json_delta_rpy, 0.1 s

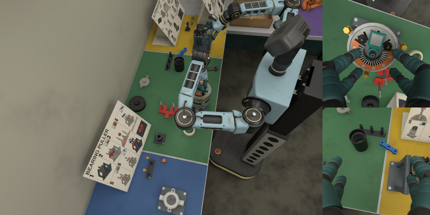R 492 -300 235, 60 28 -75, 42 -91 0, 108, tips 19 -62 131, 19 62 131, -19 62 131, -19 -62 131. L 368 54 231, -5 -3 -100, -52 85 0, 49, tips 19 33 131, 19 -32 131, -19 -32 131, -19 31 132. Base. Camera 146 680 1198, 32 -36 -88, -87 -48 -12

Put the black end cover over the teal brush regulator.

{"left": {"position": {"x": 14.4, "y": 6.7, "z": -2.2}, "rotation": {"roll": -1.0, "pitch": 1.1, "yaw": 5.3}, "grip": 0.45}}
